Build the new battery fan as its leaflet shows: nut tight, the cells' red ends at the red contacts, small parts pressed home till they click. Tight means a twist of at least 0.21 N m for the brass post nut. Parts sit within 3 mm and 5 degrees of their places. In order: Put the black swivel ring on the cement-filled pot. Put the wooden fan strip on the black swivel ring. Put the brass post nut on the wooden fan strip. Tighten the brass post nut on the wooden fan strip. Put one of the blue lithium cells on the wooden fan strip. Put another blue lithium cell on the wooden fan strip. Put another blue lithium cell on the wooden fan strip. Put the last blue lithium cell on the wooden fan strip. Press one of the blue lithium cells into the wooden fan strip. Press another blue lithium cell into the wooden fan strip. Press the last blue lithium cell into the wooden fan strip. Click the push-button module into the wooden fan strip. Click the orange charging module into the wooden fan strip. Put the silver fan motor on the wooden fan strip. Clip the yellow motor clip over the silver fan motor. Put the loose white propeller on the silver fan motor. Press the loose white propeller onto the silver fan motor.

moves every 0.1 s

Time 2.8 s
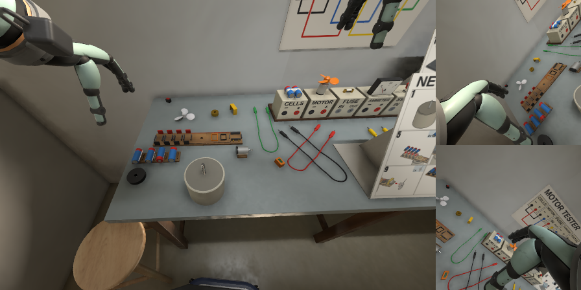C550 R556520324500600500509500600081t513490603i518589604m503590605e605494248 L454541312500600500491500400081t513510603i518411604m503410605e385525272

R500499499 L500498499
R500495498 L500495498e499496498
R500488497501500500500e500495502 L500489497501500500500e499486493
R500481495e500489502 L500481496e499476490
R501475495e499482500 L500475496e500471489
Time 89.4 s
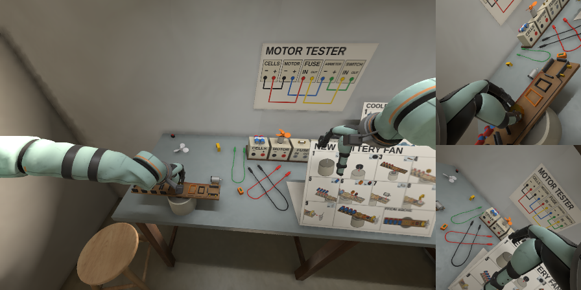C540 R572572324500600500508500600081t513490603i518589604m503590605e627554260 L466613335500600501476501403015t517475604i518445606m503448604e393542295

L499494498499501500500t489502500i502500500
L500492499499479500500m500493503
L501494498499459500500t502500500i499501500m500498501
L502497498500450500500t505500500m499502498e543490528
L501497499501451501500m499504498
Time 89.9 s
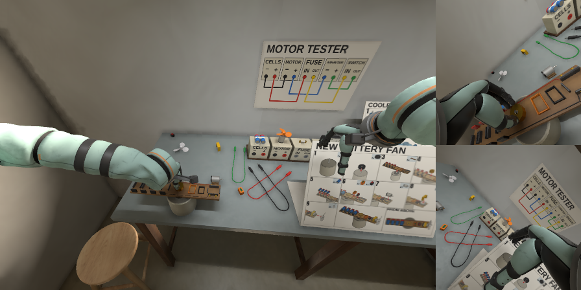C540 R572571322500600500508500600081t513490603i518589604m503590605e628553258 L467611333501600499524499403020t509476604i519446606m504442607e403538300

L500497499501470501500t503500500i499500499
L500498499501490501500
L498499499500498501500
hold
hold
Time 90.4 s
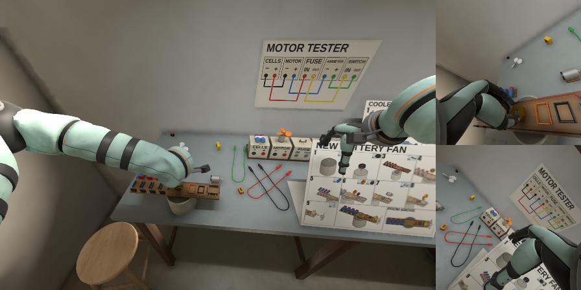C540 R572570322500600500508500600081t513490603i518589604m503590605e628553258 L466610333500600500549500413018t512476605i518446605m503445605e411535303

L500499499
hold
hold
L500505499
L501511499
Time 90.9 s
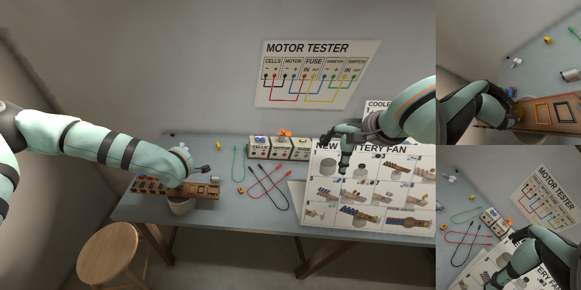C540 R572570322500600500508500600081t513490603i518589604m503590605e628553258 L466610333500600500549500413018t512476605i518446605m503445605e411536304

L500512499
L500513498499501500500
L500513498499508500500m501499501
L500513498498516499500i501499502
L500513498497520499500m501498502
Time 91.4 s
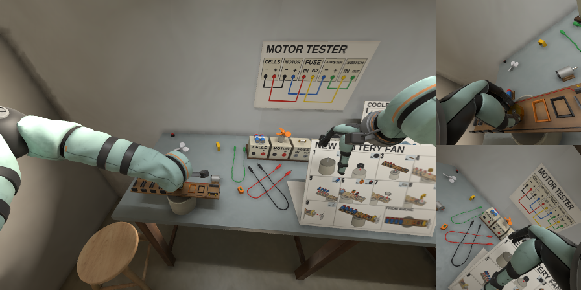C540 R572571323500600500508500600081t513490603i518589604m503590605e627553260 L466612335499600503539503408017t513476604i517446604m503447604e408538304

L501513498497522499500
L501514498497523500500
L502514498497523500500t498500500i502498502m500496502
L502514498497523500500t497500500
L501513498497523500500t496501500m500495502
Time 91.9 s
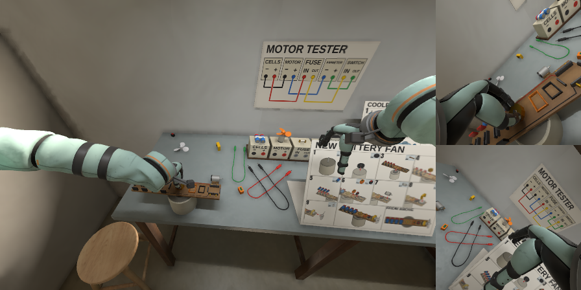C540 R572571323500600500508500600081t513490603i518589604m503590605e628553260 L467612335500600502499502400016t516475604i517446606m504448604e398541298

L501514498497522500500e487506491
L501512497498520500500t494501501i503498501m500494503e492504493
L501503497498512500500t493500501e495498495
L500494498498501500500t492501500m500494503
L501493499498479499500t494501500
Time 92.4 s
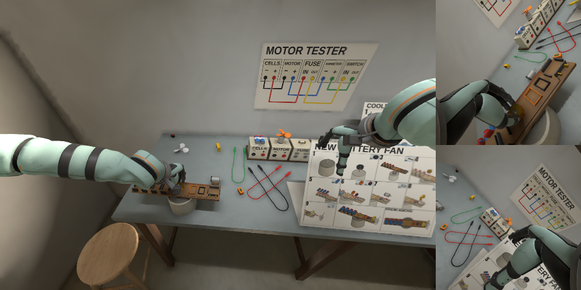C540 R572572323500600500508500600081t513490603i518589604m503590605e628554259 L467612334500600501475500403019t511476605i519444607m504444606e394540294

L501495499499459500500t500500499i500501499m500498500
L500497498500450501500t503500500i499501499m500503499e542490527
L501497498501452501500m500504498
L500497499501470501500
L500497500501489501500
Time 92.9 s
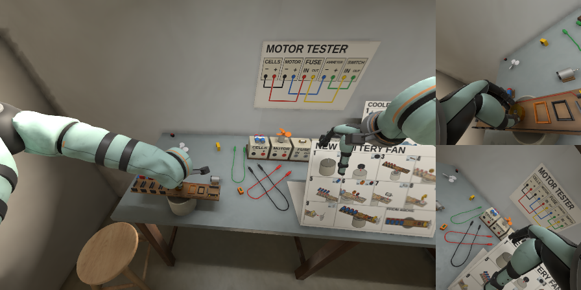C540 R572571323500600500508500600081t513490603i518589604m503590605e627553258 L467610334501600500548500412018t512476605i518445606m504445605e410535303

hold
hold
hold
hold
hold
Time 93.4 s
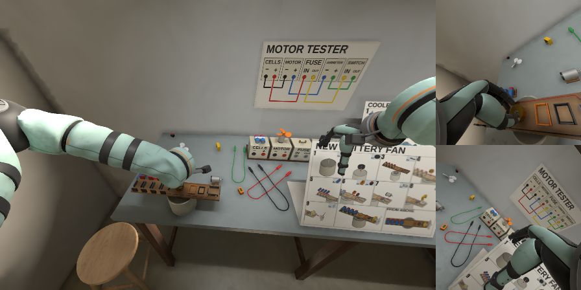C540 R572571323500600500508500600081t513490603i518589604m503590605e628553259 L467610334500600500550500413018t512476605i518445606m504446605e412535304

hold
L499505498
L499511498
L499512499
L499513498499501500500
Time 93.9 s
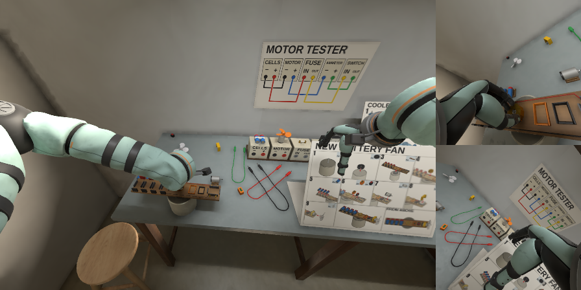C540 R572571323500600500508500600081t513490603i518589604m503590605e628553259 L467612335500600502550502413017t512476605i518446605m504446605e412537305

L499514498498508500500
L499514498497516500500i500499501m500499501
L499513498497520499500
L500513498497522499500
L500513498497523500500m500497502
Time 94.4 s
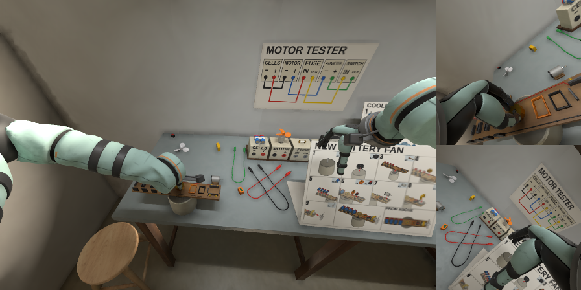C540 R572571324500600500508500600081t513490603i518589604m503590605e628554260 L467613335500600503523503403016t515476605i516446604m504448604e405540303

L501513498497523500500
L501513498497523500500t496500500m500496502
L500513498497523500500m500495502e485506490
L499513498498521499500t495501500i502500501e486504490
L499511498498519499500t494502501m500494504
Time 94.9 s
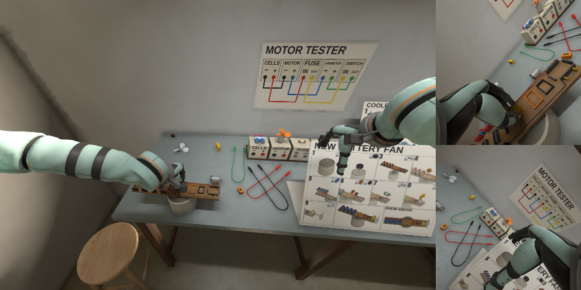C540 R572571324500600500508500600081t513490603i518589604m503590605e627554260 L467613335500600501482501402015t516474604i518444606m503448603e395540297

L498502499499512500500t493503501m500493504
L497493499499501500500t492504501
L498492500499479500500i499502499m500492504
L500495499500458500500t500501500i499501499m500497501
L501497498501450500500t503499500m500503499e544491527
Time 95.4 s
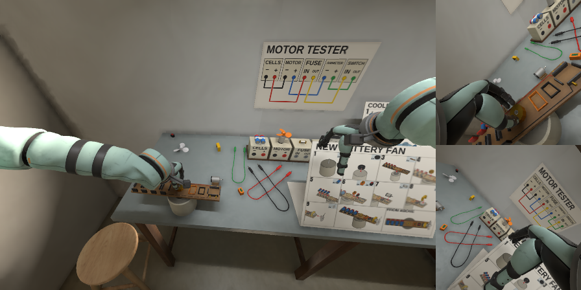C540 R572571323500600500508500600081t513490603i518589604m503590605e628553258 L467611334501600499505499400021t509477605i518446606m503441608e400538298

L501497498501452501500t504499500m500504498
L501497499501469501500m500504498
hold
L498499499500498501500
hold
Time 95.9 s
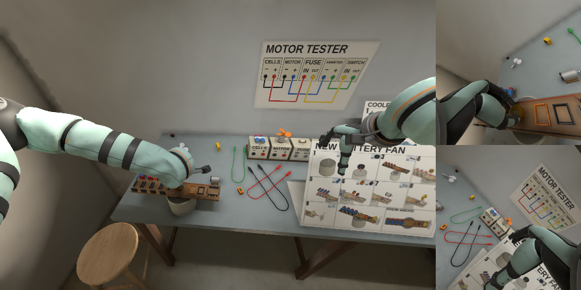C540 R572571323500600500508500600081t513490603i518589604m503590605e627553258 L467610334500600500550500413018t513476605i518446605m503445605e412534304

hold
hold
hold
hold
L499505499
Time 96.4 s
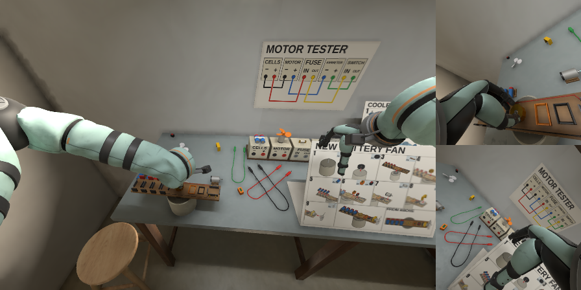C540 R572571323500600500508500600081t513490603i518589604m503590605e627553259 L467610334500600500550501413018t513476605i518446605m503446605e412534304

L499511499
L500513499
L500515498499502500500
L500516498498509499500i500498501
L500516498497517499500m500498501
